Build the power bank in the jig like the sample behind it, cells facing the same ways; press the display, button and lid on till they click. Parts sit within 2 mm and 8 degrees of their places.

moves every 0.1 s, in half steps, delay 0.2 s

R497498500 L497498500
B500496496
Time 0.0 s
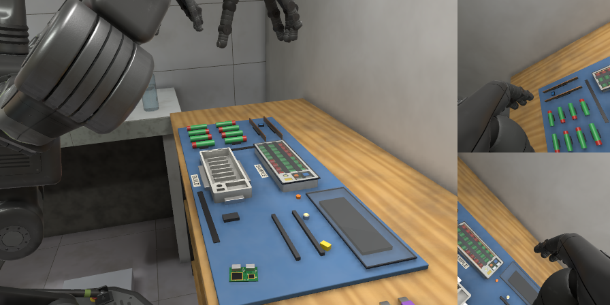C524 R509517404500600500590500544096t515488623i521606624m504606625r487607622l472604602e465514333 L465518487500600500410500456096t515512623i521394624m504394625r487393622l472396602e398490539

B499486487
B499472475
R501500490 B498460464
B497453458
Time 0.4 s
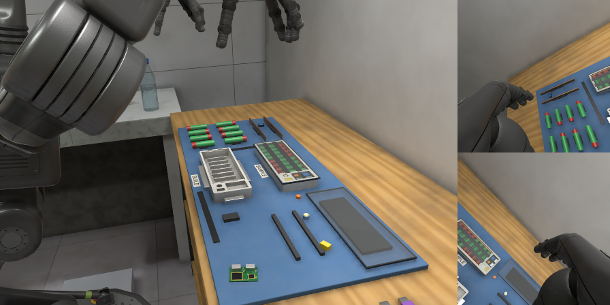C524 R509517398500600499591500542096t515488623i521606624m504606625r487607622l472604602e464514329 L468518483500600499409500458096t515512623i521394624m504394625r487393622l472396602e401490536

B497449454
B497451456
B497455460
L494498509 B498466469
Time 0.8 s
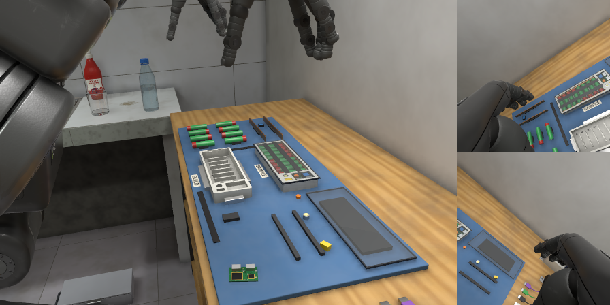C524 R512517358500600500596500529096t515488623i521606624m504606625r487607622l472604602e458514300 L482518447500600500404500471096t515512623i521394624m504394625r487393622l472396602e421490513

B499477479
B499491492
hold
hold
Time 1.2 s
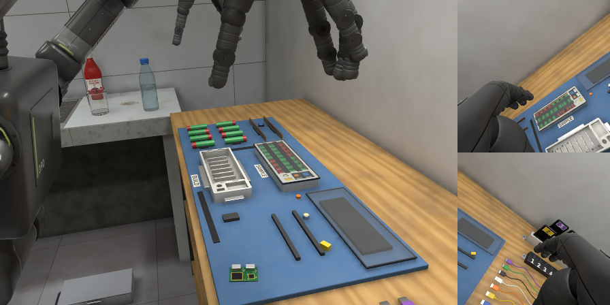C524 R510517334500600501598500521096t515488623i521606624m504606625r487607622l472604602e451514278 L488518426500600501402500479096t515512623i521394624m504394625r487393622l472396602e435490494

hold
hold
hold
hold
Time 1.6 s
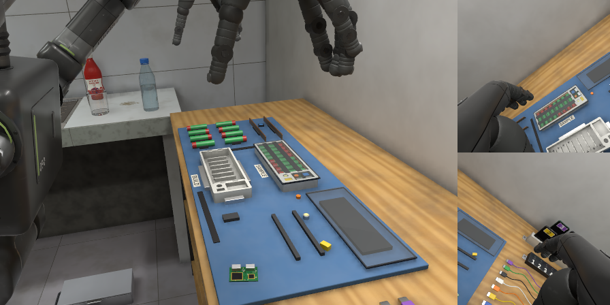C524 R510517337500600500598500522096t515488623i521606624m504606625r487607622l472604602e451514278 L488518428500600500402500478096t515512623i521394624m504394625r487393622l472396602e435490494

hold
hold
hold
R499498499 L499498499i501500500r500508501l500501501
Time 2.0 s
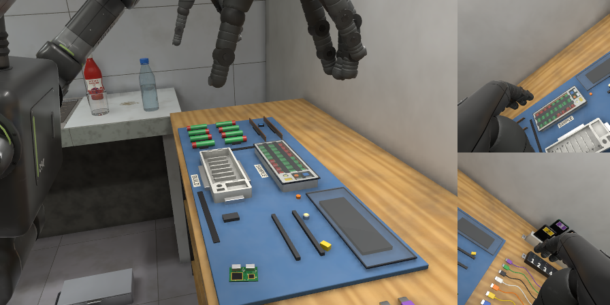C524 R510517335500600500598500521096t515488623i521606624m504606625r487607622l472604602e451514277 L488518427500600500402500478096t515512623i521394624m504394625r487393622l472396602e435490493

Li502500500m501500500r500538496l502520507
R497498500 L497498500i502500500m502500500r502563471l505552498
Lr502553450l507562471
Lr502526452l505541452
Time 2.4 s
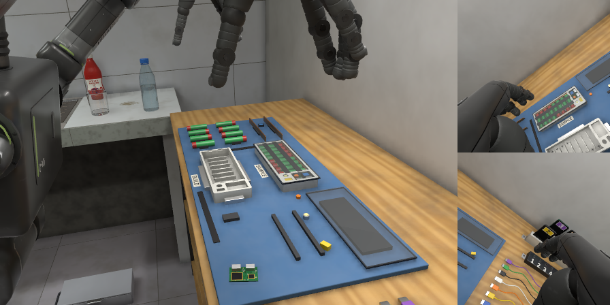C524 R510517335500600500598500521096t515488623i521606624m504606625r487607622l472604602e451514277 L488518426500600500402500478096t515512623i522395624m505394625r487419621l473408608e435490493

Lr501505473l502514462
Ll500500483
hold
L499504507t500495501i501509501m500506500r500499499l501499498
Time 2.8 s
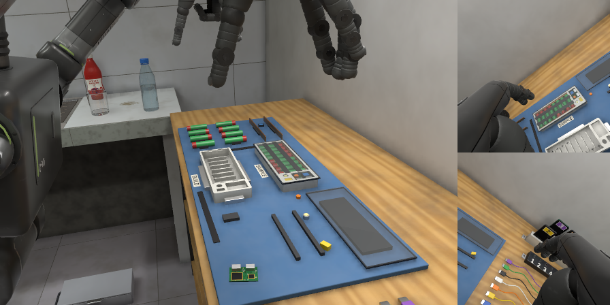C524 R510517335500600500598500521096t515488623i521606624m504606625r487607622l472604602e451514277 L488518427500600500402500478096t515512623i523394624m506394625r490460568l478462563e435490493

L502512518t500489501i501514501m500511500r500499499
L509524534t500488501i500514500m500512500
L515536551t500487500i500511500m500512500l500500499
L519548563t500488500i500512500m500512500
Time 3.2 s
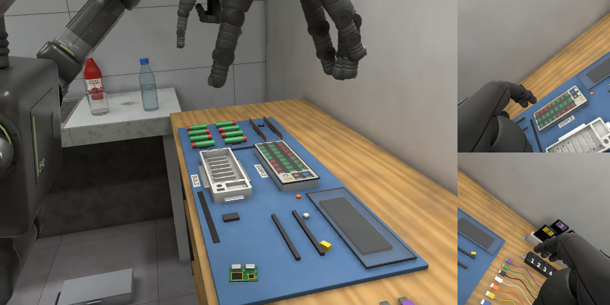C524 R510517335500600500598500521096t515488623i521606624m504606625r487607622l472604602e451514277 L488520429500600500402500479085t515504624i524406625m506402625r490460566l479461560e435491494

L522552572t500487500i500513500m500512500
L523556575t500487500i500512500m500512500
L523558575t500489500i500512500m500512500e478544551
L523558575t500490500i500511500m500512500
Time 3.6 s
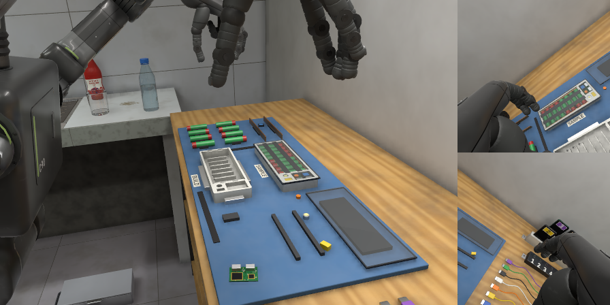C524 R510517335500600500598500521096t515488623i521606624m504606625r487607622l472604602e451514277 L493530441500600500402500479055t515489624i524421625m506417625r490460566l479461560e434499504

L524558576t500491500i500505500m500511500
L524558576t500492500i500503500m500505500
L524558576t500497500m500504500
L523558575t500501500m500501500
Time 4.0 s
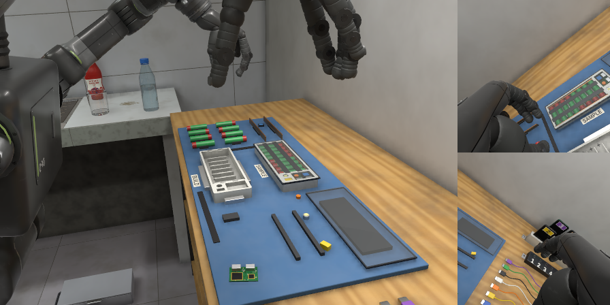C524 R510517335500600500598500521096t515488623i521606624m504606625r487607622l472604602e450514277 L498542456500600500402500479030t515477624i524432625m506431625r490460566l479461560e429508513

L524558576t500495499i499504499m500505499r500500499l500500499
L524558576t500498500i500501500m501500500r500501500l501500500e472538529
L523556575t500495499i500502499m500502499r500500499
L523558575t500501500i500498500m500498500r500500501l500500501
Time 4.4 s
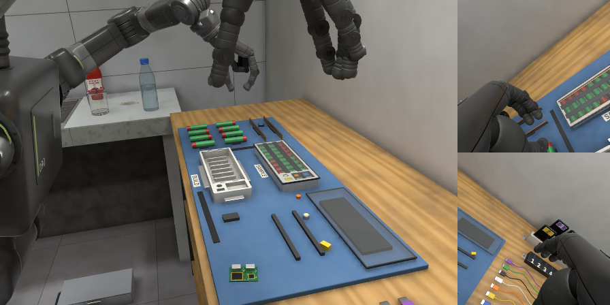C524 R510517335500600500598500521096t515488623i521606624m504606625r487607622l472604602e451514277 L504554471499600500402499479023t515473624i523435625m506435625r490460566l479461559e424518521

L524558573
L525558575
L524556576
L523556575
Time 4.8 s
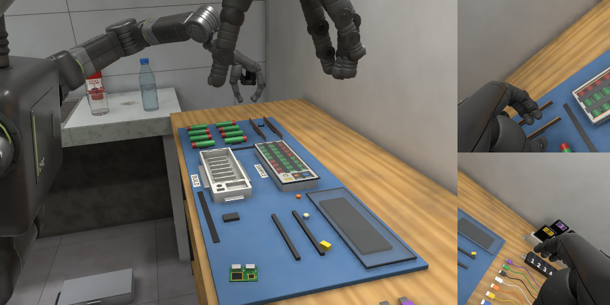C524 R510517335500600500598500521096t515488623i521606624m504606625r487607622l472604602e450514277 L509567487499600500402499479024t515472624i523434625m506434625r490460566l479461560e420526525

L522558572e490520507
L521558565
L517552555
L512548539
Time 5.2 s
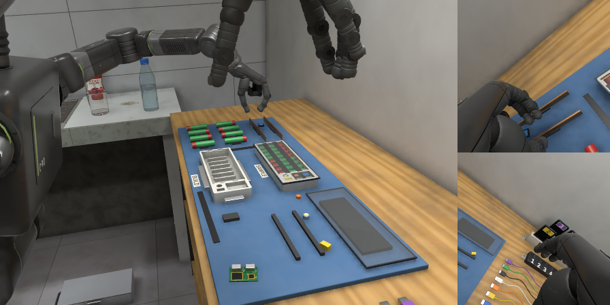C524 R510517336500600500598500521096t515488623i521606624m504606625r487607622l472604602e450514277 L514579501499600500402499479024t515473624i523434625m506433625r490460567l478461560e417531527

L506542520
L500528506
hold
L497500497
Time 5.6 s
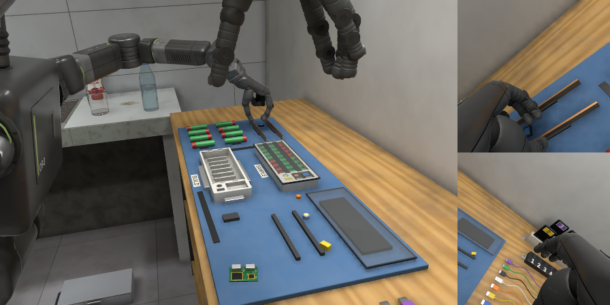C524 R510517336500600500598500521096t515488623i521606624m504606625r487607622l472604602e450514277 L517588508500600500402500479024t515473624i523434625m506433625r490460567l478461560e418535528

hold
hold
hold
hold
L497496500
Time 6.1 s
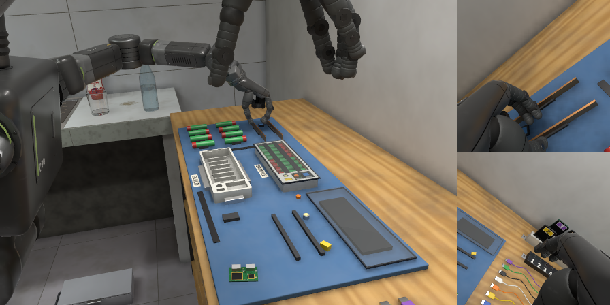C524 R510517336500600500598500521096t515488623i521606624m504606625r487607622l472604602e450514277 L516589508500600500402500479024t515473624i523434625m506433625r490460567l478461560e417536528

hold
hold
L497496500
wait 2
L499508499499502499500t500498500i500501500m500502500
L500520497t500496500i500503500m500504500
L500526497m500504500
L499522499t500497500i500503500m500504500
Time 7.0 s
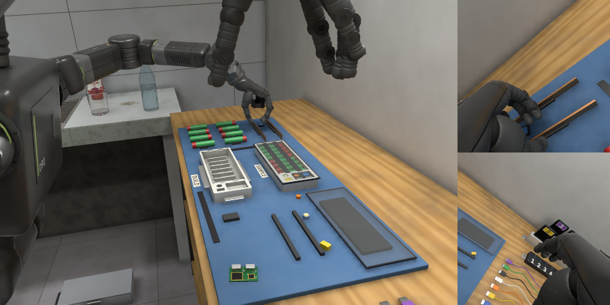C524 R510517336500600500598500521096t515488623i521606624m504606625r487607622l472604602e450514277 L516589508500600500402500479024t515473624i523434625m506434625r490460567l478461560e417536528

L497512500t500497500i500503500m500504500
Li500503500m500504500
L499498499t500497500i500503500m500504500
Lt500497500i500504500m500504500
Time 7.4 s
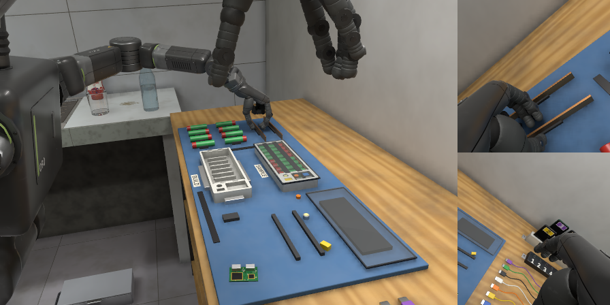C524 R510517336500600500598500521096t515488623i521606624m504606625r487607622l472604602e450514277 L516594508500600499402500479015t515468624i523437625m506439625r490460567l478461560e417538528

Lt500497500m500504500
Lt500497500i500504500m500504500
Lt500497500i500504500m500505500
Lt499497500i500504500m500504500
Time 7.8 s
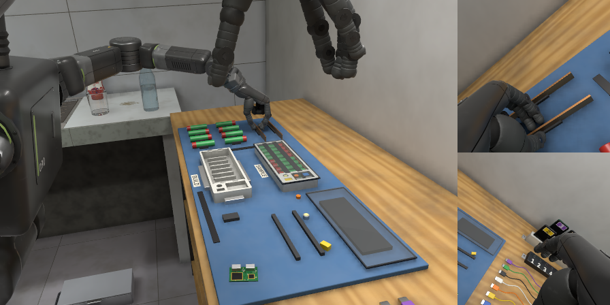C524 R510517336500600500598500521096t515488623i521606624m504606625r487607622l472604602e450514277 L516594507500600499402500479007t515465624i523442625m506444625r490460567l478461560e417538528

Lt499496500i500504500
Lt500501500i500504500m500500499
Lt500496499i500501500m500503499r500500499l500500499
Lt501490496i499503498m500506497r500500497l501500497
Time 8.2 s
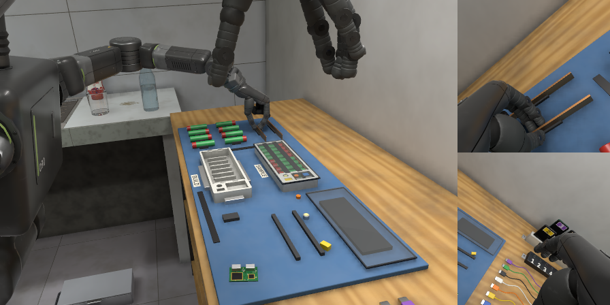C524 R510517336500600500598500521096t515488623i521606624m504606625r487607622l472604602e450514277 L516594507500600499402500479001t515463624i523446625m506447626r490460567l478461560e417538528

Lt502483494i498505497m499509496
Li498506497m499509495r500500497l501499497
Li499507497m499510495r500500497l501500497
Lr500500497l501500498
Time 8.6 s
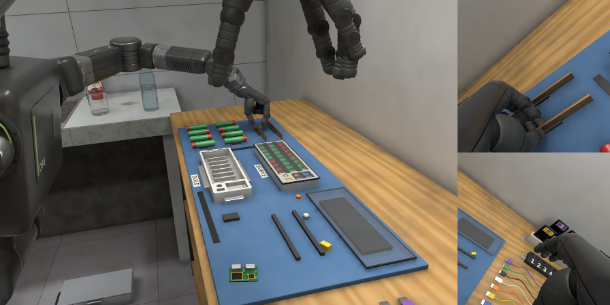C524 R510517336500600500598500521096t515488623i521606624m504606625r487607622l472604602e450514277 L517594508500600499402500479000t515461624i523447625m506447626r490460564l479461558e417538528

Lr500500497l500500498
Lr500500497l500500498
L497494500
L497482497r500499497l500499498
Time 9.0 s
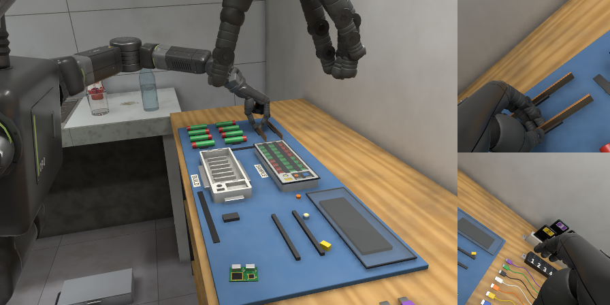C524 R510517336500600500598500521096t515488623i521606624m504606625r487607622l472604602e450514277 L517594508500600499402500479000t515461624i524447625m506447626r490460560l479461554e417538528

L496464490
L488448466
L482444438r499499499l500499499e503476497
L474460411e513476493
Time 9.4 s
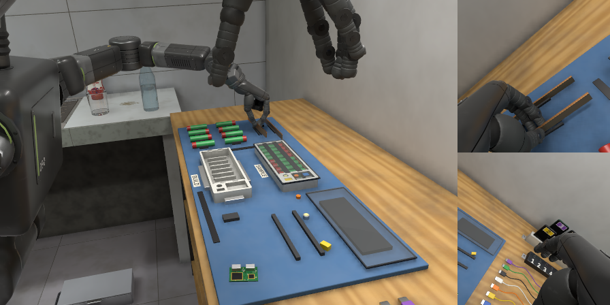C524 R510517336500600500598500521096t515488623i521606624m504606625r487607622l472604602e450514277 L516590506500600499402500479000t516461624i524447625m506448625r490459557l479460552e417537528

L470480396e522482488
L468492389r500498499l500499499e532488484
L468496389e541488478
L468498389e545484474
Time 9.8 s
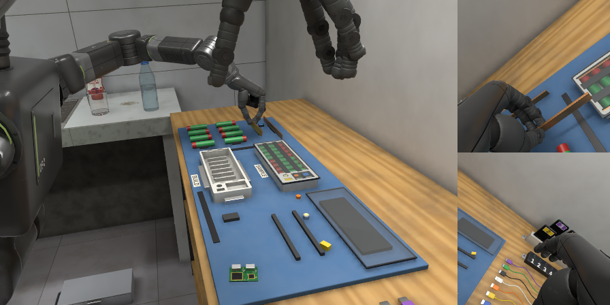C524 R510517335500600500598500521096t515488623i521606624m504606625r487607622l472604602e451514277 L511583488501600500402500479000t516461624i524447625m506448625r490459557l478459551e419533527

L467498387500500500500
L467498387
L467500387
L470496390
